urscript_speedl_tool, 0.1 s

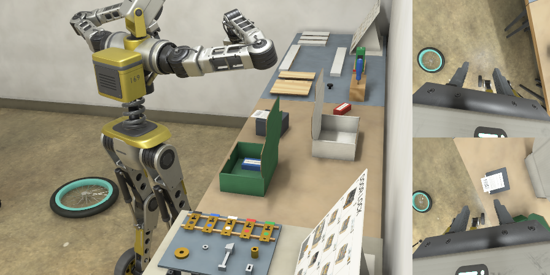R 108 657 1926, 17 94 30, 86 0 -50, 55. L -273 656 2249, 26 94 22, 64 0 -77, 55. Base. Camera 989, -3 46 89, 100 6 0

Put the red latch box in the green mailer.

speedl(in_tool([0.000, 0.000, 0.000, 0.00, 0.00, 0.00]), a=5) # right
rq_move(127) # right
speedl(in_tool([0.000, 0.000, 0.000, 0.00, 0.00, 0.00]), a=5) # left
rq_move(127) # left
set_base([0.277, 0.000, -0.01])
